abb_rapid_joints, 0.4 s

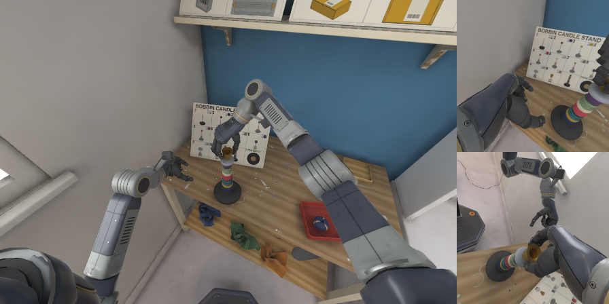R joints -6 80 -47 32 85 -99 -82, 555 56 264, 0 0 -100, -47 88 0, 31, tips 15 23 124, 24 69 125, 6 69 124, -10 40 65, -22 39 59. L joints 73 22 -69 114 28 -68 50, 511 206 196, 30 -56 -77, -88 -48 0, 43, tips 16 -7 125, 15 -87 126, 6 -44 74, -10 -40 66, -21 -38 59. Torso joints 601. Base. Camera 116 9 706, 71 7 -70, 10 -100 0
T_ROB_R: MoveAbsJ [-5.9,79.9,-46.9,32.4,84.9,-98.9,-81.6], vmax, fine, tool0;
T_ROB_R: g_MoveTo 31.1;
T_ROB_R: Set_thumb [15.1,22.8,124.3];
T_ROB_R: Set_index [23.5,68.8,125.2];
T_ROB_R: Set_middle [6.0,69.1,124.3];
T_ROB_R: Set_ring [-9.9,40.3,65.3];
T_ROB_R: Set_little [-21.5,39.0,59.0];
T_ROB_L: MoveAbsJ [73.3,21.9,-69.3,114.3,27.9,-68.0,49.7], vmax, fine, tool0;
T_ROB_L: g_MoveTo 43.2;
T_ROB_L: Set_thumb [15.6,-7.1,124.5];
T_ROB_L: Set_index [15.3,-86.7,125.6];
T_ROB_L: Set_middle [6.4,-43.7,73.8];
T_ROB_L: Set_ring [-9.8,-39.9,66.1];
T_ROB_L: Set_little [-21.1,-38.5,59.2];
Set_torso [601.1];
Set_base [0.0,0.0,0.0];

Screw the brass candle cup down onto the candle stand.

T_ROB_R: MoveAbsJ [6.0,69.9,-50.5,63.8,72.5,-81.8,-34.0], vmax, fine, tool0;
T_ROB_R: g_MoveTo 14.3;
T_ROB_R: Set_thumb [16.3,35.3,122.1];
T_ROB_R: Set_index [22.9,64.9,123.9];
T_ROB_R: Set_middle [6.0,65.7,123.2];
T_ROB_R: Set_ring [-9.8,40.2,60.1];
T_ROB_R: Set_little [-20.4,40.0,54.7];
T_ROB_L: MoveAbsJ [73.4,21.8,-69.3,114.2,28.0,-68.0,49.6], vmax, fine, tool0;
T_ROB_L: g_MoveTo 43.4;
T_ROB_L: Set_thumb [15.5,-7.2,124.5];
T_ROB_L: Set_index [15.3,-87.2,125.6];
T_ROB_L: Set_middle [6.4,-43.7,73.9];
T_ROB_L: Set_ring [-9.8,-39.8,66.1];
T_ROB_L: Set_little [-20.8,-38.5,59.2];
Set_base [-0.1,0.2,0.0];
